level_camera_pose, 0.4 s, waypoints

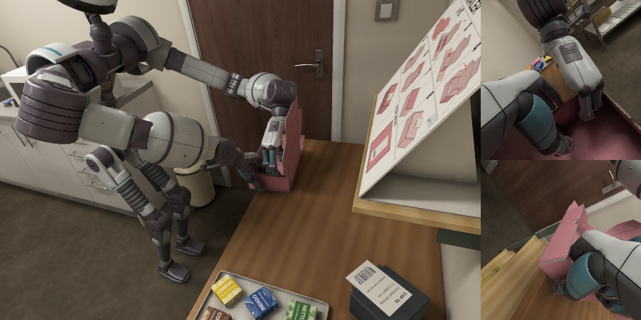R -35 708 829, 39 90 -21, 37 6 93, 11, tips 21 45 154, 30 76 154, 6 76 155. L 27 645 853, 9 99 -8, 40 4 92, 68, tips 21 -14 153, 29 -99 154, 6 -104 155. Base. Camera 1576, -9 58 81, 99 16 0
R491677457539590479537506593011t500500500i500500500m500500500 L507661463509599492540504592068t500500500i500500500m500500500 B500500500

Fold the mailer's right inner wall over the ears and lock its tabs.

R491678456539590479536506593005t500505499i500498500m500497499 L506665464510599496540500592069i503497501m499500500
